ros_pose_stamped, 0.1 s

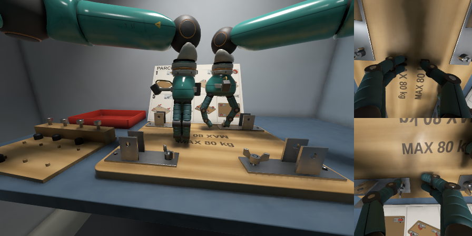R 583 -73 44, 1 0 -100, -2 100 0, 40, tips 0 -32 147, 12 25 147, -12 25 146. L 495 35 34, 0 1 -100, 100 1 0, 33, tips 0 25 145, 12 -25 146, -12 -25 146. Base. Camera 189 12 156, 96 12 -25, 13 -99 0
right_pose: {position: {x: 0.5833, y: -0.0735, z: 0.0439}, orientation: {x: -0.008, y: 1.000, z: 0.000, w: 0.006}}
right_gripper: {position: 0.0399}
right_thumb: {thumb_x: 0.0000, thumb_y: -0.0322, thumb_z: 0.1466}
right_index: {index_x: 0.0115, index_y: 0.0245, index_z: 0.1467}
right_middle: {middle_x: -0.0115, middle_y: 0.0249, middle_z: 0.1464}
left_pose: {position: {x: 0.4953, y: 0.0348, z: 0.0345}, orientation: {x: -0.705, y: -0.710, z: -0.003, w: 0.001}}
left_gripper: {position: 0.0330}
left_thumb: {thumb_x: 0.0000, thumb_y: 0.0250, thumb_z: 0.1455}
left_index: {index_x: 0.0115, index_y: -0.0252, index_z: 0.1464}
left_middle: {middle_x: -0.0115, middle_y: -0.0249, middle_z: 0.1463}
base: {forward: 0.0000, left: 0.0000, turn_left: 0.000}

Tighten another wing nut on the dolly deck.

right_pose: {position: {x: 0.5894, y: -0.0586, z: 0.0439}, orientation: {x: -0.008, y: 1.000, z: 0.002, w: 0.005}}
right_gripper: {position: 0.0356}
right_thumb: {thumb_x: 0.0000, thumb_y: -0.0272, thumb_z: 0.1456}
right_index: {index_x: 0.0115, index_y: 0.0244, index_z: 0.1468}
right_middle: {middle_x: -0.0115, middle_y: 0.0253, middle_z: 0.1468}
left_pose: {position: {x: 0.4949, y: 0.0346, z: 0.0254}, orientation: {x: -0.704, y: -0.710, z: -0.004, w: 0.001}}
left_gripper: {position: 0.0397}
left_thumb: {thumb_x: 0.0000, thumb_y: 0.0273, thumb_z: 0.1462}
left_index: {index_x: 0.0115, index_y: -0.0282, index_z: 0.1484}
left_middle: {middle_x: -0.0115, middle_y: -0.0292, middle_z: 0.1477}
base: {forward: -0.0001, left: 0.0001, turn_left: 0.000}
